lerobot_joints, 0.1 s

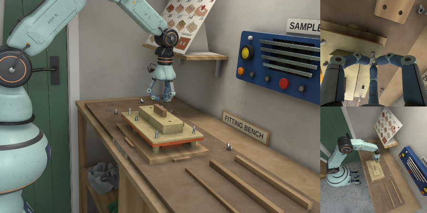R joints -3 30 92 0 52 18, 527 27 132, 0 0 -100, 97 -26 0, 17, tips 0 -18 132, 15 8 132, -14 8 132. Torso joints 291. Base. Camera -24 -1071 475, 43 86 -29, 90 -43 6
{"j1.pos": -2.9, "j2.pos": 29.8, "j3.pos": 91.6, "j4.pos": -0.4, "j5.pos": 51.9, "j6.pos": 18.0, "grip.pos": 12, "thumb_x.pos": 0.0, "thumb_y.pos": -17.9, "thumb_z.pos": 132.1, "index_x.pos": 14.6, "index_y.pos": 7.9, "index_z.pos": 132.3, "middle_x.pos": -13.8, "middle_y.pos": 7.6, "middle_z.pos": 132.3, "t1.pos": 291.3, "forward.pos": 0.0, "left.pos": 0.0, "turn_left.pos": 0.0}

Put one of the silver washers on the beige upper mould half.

{"j1.pos": -3.0, "j2.pos": 30.7, "j3.pos": 92.2, "j4.pos": -0.5, "j5.pos": 50.4, "j6.pos": 18.1, "grip.pos": 2, "thumb_x.pos": 0.0, "thumb_y.pos": -15.8, "thumb_z.pos": 131.1, "index_x.pos": 9.5, "index_y.pos": 5.4, "index_z.pos": 129.4, "middle_x.pos": -8.8, "middle_y.pos": 4.9, "middle_z.pos": 129.4, "t1.pos": 291.4, "forward.pos": 0.0, "left.pos": -0.2, "turn_left.pos": 0.0}
